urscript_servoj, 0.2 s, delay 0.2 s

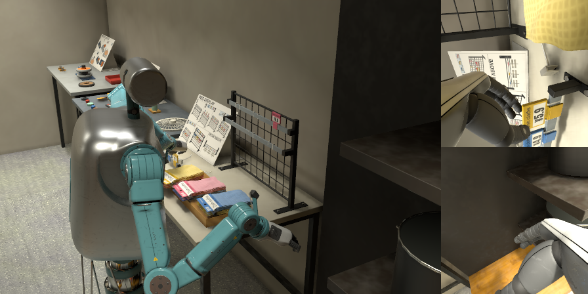R joints 4 27 17 130 44 -83 64, 455 -287 198, 26 70 -67, 81 -53 -25, 96, tips 15 -12 123, 21 106 124, 4 106 125. L joints 25 94 -70 97 -8 -51 73, 332 717 102, -11 79 -61, -99 -16 -3, 22, tips 15 -28 124, 21 -65 125, 4 -65 125. Torso joints 294. Base. Camera -63 -1450 1005, 26 89 -37, 96 -28 0
servoj([0.0784, 0.4751, 0.2917, 2.2646, 0.7716, -1.4414, 1.1237]) # right
rq_move(0) # right
set_thumb([0.015, -0.012, 0.123]) # right
set_index([0.021, 0.106, 0.124]) # right
set_middle([0.004, 0.106, 0.125]) # right
servoj([0.4337, 1.6460, -1.2175, 1.6978, -0.1314, -0.8836, 1.2815]) # left
rq_move(197) # left
set_thumb([0.015, -0.028, 0.124]) # left
set_index([0.021, -0.065, 0.125]) # left
set_middle([0.004, -0.065, 0.125]) # left
set_torso([0.294])
set_base([0.000, 0.000, 0.0000])

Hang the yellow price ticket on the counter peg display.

servoj([0.4247, 1.6054, -1.2248, 1.6577, -0.1596, -0.8839, 1.3019]) # left
set_base([0.000, 0.000, 0.0001])
